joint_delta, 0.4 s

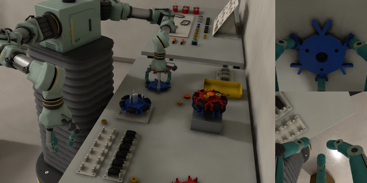R joints 114 60 -124 62 -105 102 -83, 515 -560 999, 0 0 -100, -64 -76 0, 34, tips 0 -34 146, 18 11 147, -18 11 147. L joints 76 52 -93 120 -135 99 -17, 409 235 843, 0 0 -100, 55 -84 0, 112, tips 0 66 146, 55 -30 146, -55 -31 146. Torso joints 364. Base. Camera 1158 -1076 1651, -48 72 -50, 82 57 2

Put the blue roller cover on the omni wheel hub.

R499500500499500500499501t500499500i500500500m500501500 L594387517494561576447485t500492501i484508501m516508501 B500500500
